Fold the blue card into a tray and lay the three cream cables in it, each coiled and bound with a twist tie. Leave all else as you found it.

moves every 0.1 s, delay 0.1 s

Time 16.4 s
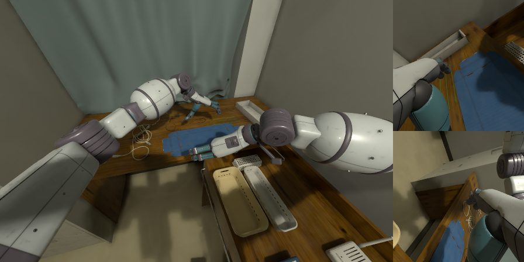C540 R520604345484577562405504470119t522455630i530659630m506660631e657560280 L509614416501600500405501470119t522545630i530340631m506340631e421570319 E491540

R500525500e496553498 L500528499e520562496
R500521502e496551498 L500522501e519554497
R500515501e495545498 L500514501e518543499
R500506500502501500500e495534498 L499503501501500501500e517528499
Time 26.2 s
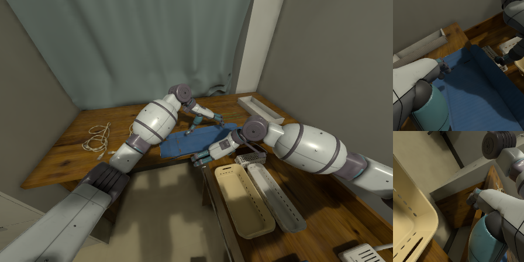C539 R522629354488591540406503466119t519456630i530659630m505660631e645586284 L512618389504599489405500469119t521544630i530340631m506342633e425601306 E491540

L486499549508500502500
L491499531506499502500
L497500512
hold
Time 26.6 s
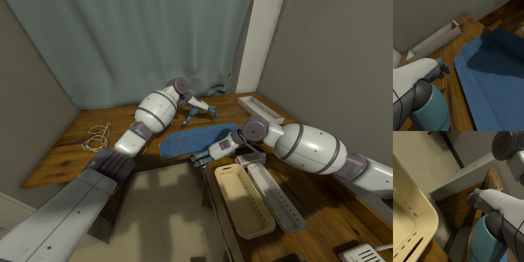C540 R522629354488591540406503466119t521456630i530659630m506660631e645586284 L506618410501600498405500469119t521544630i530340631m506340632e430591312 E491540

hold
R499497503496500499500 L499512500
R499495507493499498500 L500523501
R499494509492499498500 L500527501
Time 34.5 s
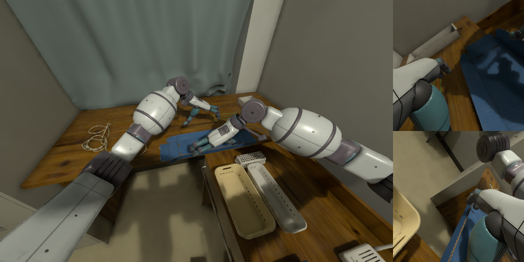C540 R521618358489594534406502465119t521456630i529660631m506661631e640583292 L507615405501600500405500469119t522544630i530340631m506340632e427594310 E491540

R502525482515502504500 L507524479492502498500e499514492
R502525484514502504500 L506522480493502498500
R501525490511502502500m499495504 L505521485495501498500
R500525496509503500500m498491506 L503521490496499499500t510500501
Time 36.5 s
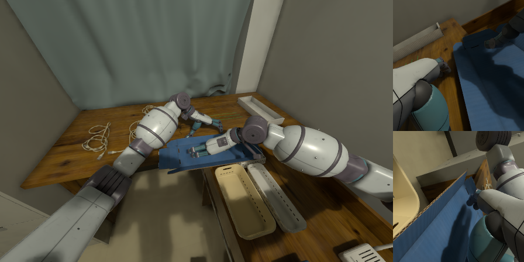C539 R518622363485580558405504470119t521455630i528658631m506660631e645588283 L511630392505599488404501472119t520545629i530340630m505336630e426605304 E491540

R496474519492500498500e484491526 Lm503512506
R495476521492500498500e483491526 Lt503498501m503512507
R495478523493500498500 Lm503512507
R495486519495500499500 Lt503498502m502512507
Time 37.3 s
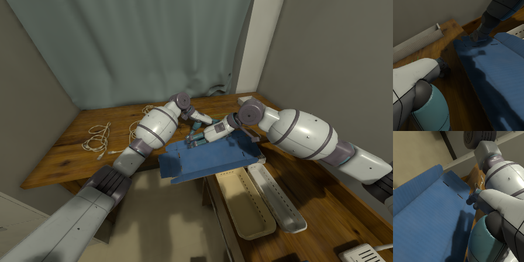C540 R516614369487585550405503470119t521455630i530659630m506660631e639585292 L511630392506599488404502473119t522545629i530340630m507339631e426605303 E491540

R505547480509500502500 Lt502497502m501512506
R503541484505500502500
R504527481 Lt501497502
R506515478i503498502 L499510501
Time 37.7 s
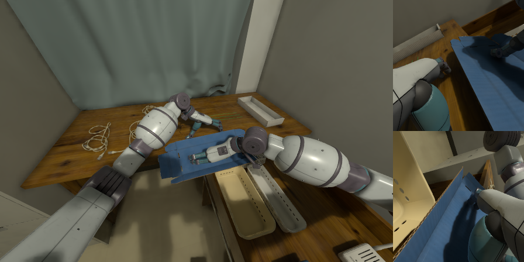C539 R519632359483577562404503471119t516455629i527661628m504661630e647590279 L511630392506599488404502473119t523545630i530340630m507340632e426605304 E491540

R504497489495500498500t506500500i503498502 L498510507
R500479502491500497500t505500501i503498502e496488517 L496510513t500497501m500510505
R498468508488500497500t501500500e491487525 L495510517
R498468509487500497500i499500500 L493510519t497498501m497508504
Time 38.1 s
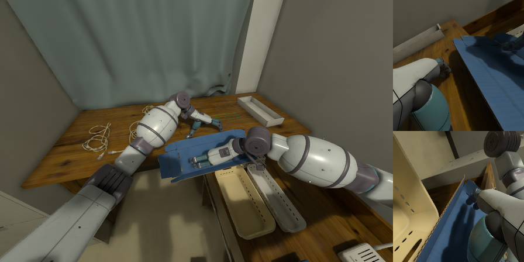C539 R520628355486582556405504470119t522455630i531659631m506660631e648587278 L511630395506599488404502473119t525544631i530340630m511343632e427604305 E491540

R498468509487500497500 L494510519m496507504
R499471508489500497500 L495508517t496499500m495506504
R499483506493500498500 L496498512t496499500m495505504
R499495505 L497487507499499503500m494504504
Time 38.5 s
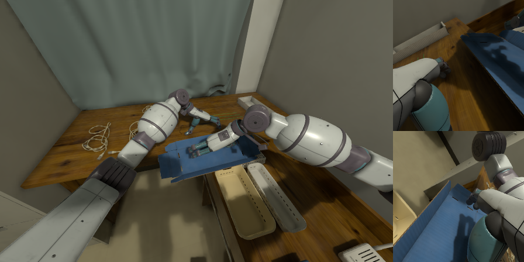C539 R519616356489590542405503470119t522455630i529659631m506660631e644584288 L509629401506599487404502474119t522543631i530340630m511344633e430600308 E491540

R498500510498500500500 L498481506500499503500t499501499m493502502
R496497518497500499500 L498479509502500502500t501502499m497496498
R492496529495500499500 L496487514503500501500m500493496
R490496540494500498500 L495494520504500501500
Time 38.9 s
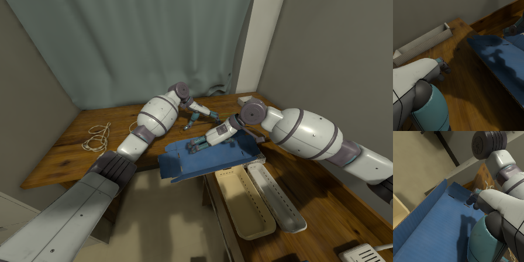C539 R518615361490592538405502469119t522455630i529659631m506660631e640584292 L508622404503599489404500473119t520543631i530340630m504345635e431595311 E491540

R489496546494500498500 L495497523505500501500m502496497
R490496542494500498500e469498530 L496498521505500501500
R494498525 L497499512
R498498508 L499499503
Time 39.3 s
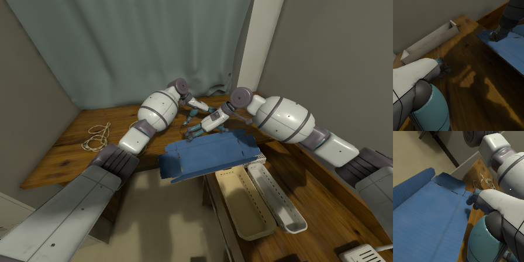C540 R515613376491595530405501469119t522455630i529659631m506660631e627585304 L506621412502600494404500473119t521544630i530340630m506340631e433589313 E491540

hold
hold
hold
hold
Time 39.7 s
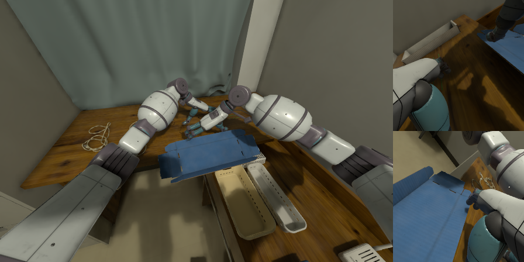C539 R514613379492595530405501469119t522455630i529659631m506660631e626585306 L506621413502600495404500473119t521544630i530340630m506340631e433589314 E491540

R500502501
R500502501 L500500499
hold
hold
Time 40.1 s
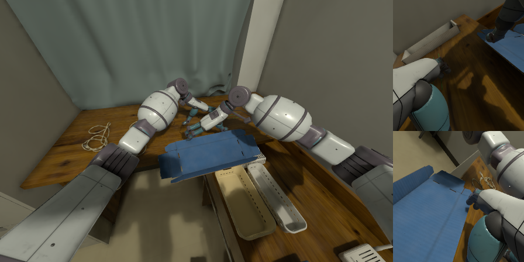C540 R514614379492595530405501469119t522455630i529659631m506660631e626585306 L506621413502600495404500473119t521544630i530340630m506340631e433589314 E491540

hold
R501501492493499498500 L499500502494500499500
R502503485486498496500 L499499503488500498500
R502504482483497496500 L500498505486500497500
R502506483484497496500 L500499504487500497500
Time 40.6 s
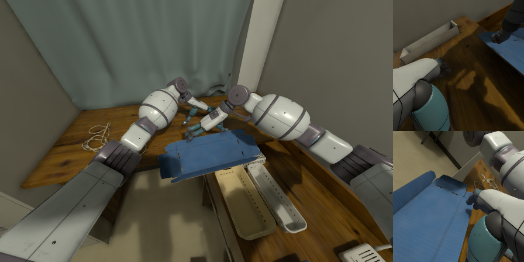C539 R515614376494598521405501468119t522455630i529659631m506660631e624584307 L505621413503599487404500473119t521544630i530340630m506340631e437585316 E491540

R502508485486497496500 L500499503490500498500e516475510
R502512489489498497500 L499498502493500498500
R500516493492499498500 L499498501496500499500
R500519497494500498500 Le501492503
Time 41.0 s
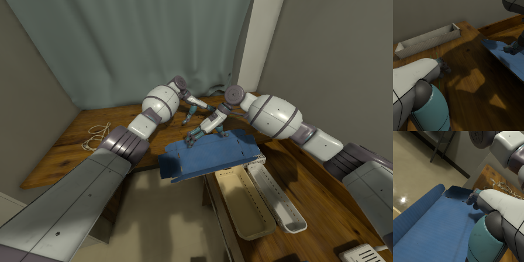C540 R516618368498600501407499464119t522455630i529659631m506660631e621585309 L506620414507596472404499473119t521544630i530340630m506340631e444575320 E491540

R500518499
R500516501498500499500
R500514501
R500512502
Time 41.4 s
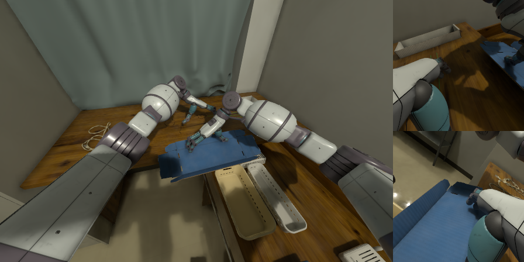C540 R516624367500600495407498464119t522455630i529659631m506660631e619588309 L505620414507595470404499473119t521544630i530340630m506340631e444573320 E491540

R500510502
R499509502e499500501
R499511502
R499514502t499501501m499500501
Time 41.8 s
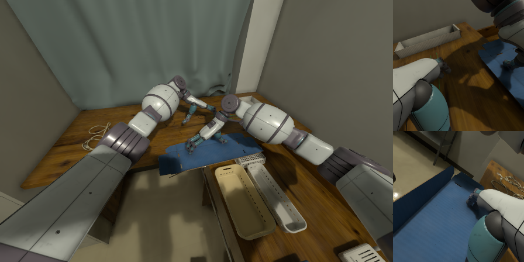C539 R516628368500600495407498464119t522455629i529659631m506660631e618589310 L505620414507595470404499473119t521544630i530340630m506340631e444574320 E491540

R500514502t498501501
R500514502m498499503 L500502502499500500500
Rt497502501
R500514501 L500502503
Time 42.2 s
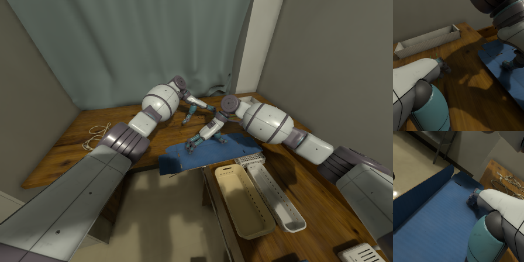C539 R515629369500600496407499464119t523454629i529659631m507662629e618589310 L505619414507595470404499473119t521544630i530340630m506340631e444574321 E491540

Rt496502501m497497504
Rt496502501m497496504
Rt496502502m497495505
Rt495503502
Rm498494505 L500502503
Rm498493505 L500502504
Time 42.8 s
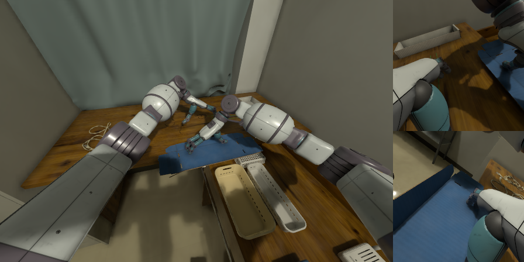C539 R515629369500600496407499464119t523454629i529659631m506663630e618589310 L505619414507595470404499473119t521544630i530340630m506340631e445573321 E491540

Rt495503502m499492505
Rt494503502
Rt494504502m499491506
hold
R499514505m499490506
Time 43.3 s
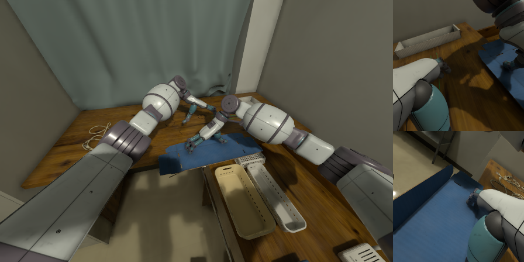C539 R515629369500600496406499465119t522455629i529659631m505663630e618589310 L505619414507595470404499473119t521544630i530340630m506340631e445572322 E491540

R498514512 L500502504
R497514519498500499500m499489506 L499502505e498493501
R497514522t494504503 L499501505500499500500e496494503
R497513522m497488507 L498502505e497495501
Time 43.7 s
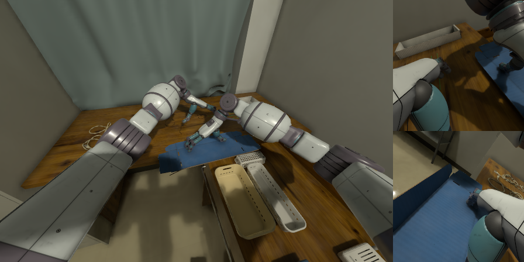C539 R514629373500600496406499465119t522455629i529659631m508663630e616589312 L506619415507595470404499473119t521544630i530340630m506340631e446571322 E491540

R497513521498501500500t494505503m496487507 L499501505e499494502
R497513521m496486507 L499501505e500493502
R497514521499501499500m495487506 L499501505e501494502
R497514522 L499502505e501494502
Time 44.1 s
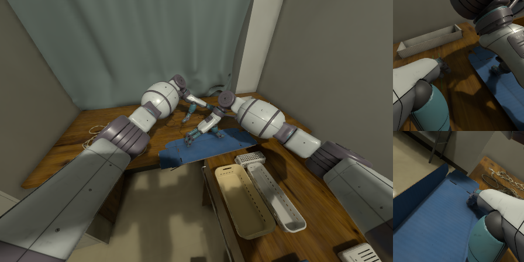C539 R513628380500600495406498466119t521455629i529659631m508661631e611588316 L505619416507595470404499473119t521544630i530340630m506340631e445569323 E491540

R497514522499501499500 L498503505e501494501
R497513522m495488506 L498501506e502493500
R497513522499501499500 Le502493501
R498513517t495506504 L499502504499499500500
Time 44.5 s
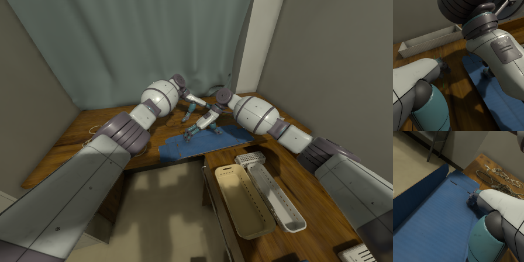C539 R511628389499600495406498467119t521455629i529659631m506660631e605587319 L504618417508595471404499472119t521544630i530340630m506340631e446566323 E491540

R499513510499501499500t496506504m495489505
R501513505 L500503503
hold
hold
hold
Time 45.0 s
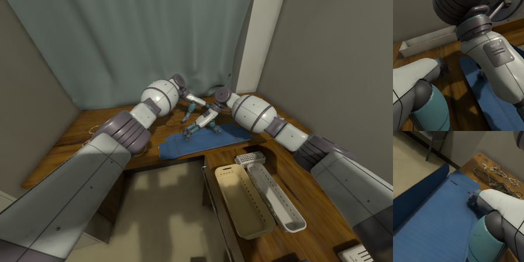C539 R511628392499600496406498467119t521455629i529659631m505660631e602587321 L504618417508595470404499472119t521544630i530340630m506340631e446565324 E491540

R501513503498501499500 L500503503500500500500
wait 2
R502504500501501500500t497507505
R503495496504501501500
R506493487508501502500m498491504
R507494477509501502500t500503502 L500501500501500500500
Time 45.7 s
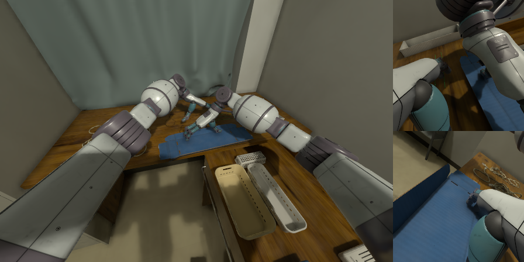C539 R511627390499600499405498467119t518458632i529659631m503654635e605587319 L504619417508595470404499472119t521544630i530340630m506340631e446565323 E491540

R507498473509500502500t503497498m503507497 L500500498504500501500e483504499
R505502477507500502500t503495497m504510496 L501502496506500502500e471510495
R503509486504500502500t503495497m503509496e517503487 L500505494510500503500e459519491
R502513494 L501509492514500503500e453526487
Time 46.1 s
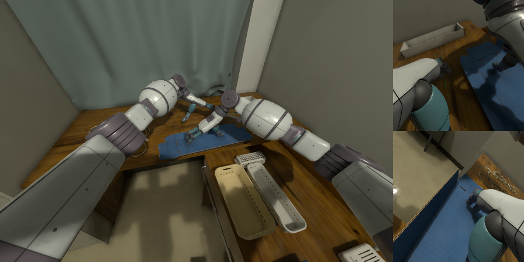C539 R513626382496599512405500468119t520459632i529659631m504656634e616589311 L504619417506597475404499472119t521544630i530340630m506340631e440566322 E491540

R501514497 L502507491517500503500e453523485
R501515497t501499500 L502507490516500503500
R501515498t501500500i501500500m501500500 L502505493510500502500
R501515499t503500500 L501503498504500500500
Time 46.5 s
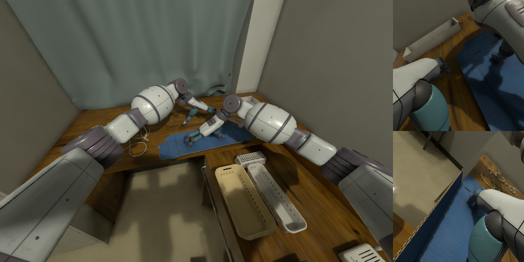C539 R514629380495599513405499468119t519455629i529660630m504660631e620589309 L505622415501600494404499472119t521544630i530340630m506340631e422575317 E491540

Rt505500500i503500501m503500501
hold
Rt506501500m504499502
Rt507501501i503498502
